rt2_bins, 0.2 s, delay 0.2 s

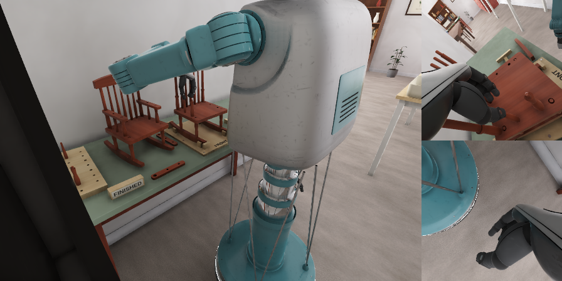R 36 -298 458, -66 -6 -75, 74 7 -67, 24, tips 15 19 124, 16 74 126, 6 43 74. L 488 41 938, -1 0 -100, -9 100 1, 24, tips 16 -26 125, 24 -65 126, 6 -66 126. Base. Camera -308 646 1260, 63 -60 -49, -69 -73 0

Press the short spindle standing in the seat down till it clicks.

0 128 128 128 128 128 128 190 128 128 128 128 128 128 128 128 128 128 128 129 128 128 128 193 128 127 128 128 128 128 128 128 128 128 128 128
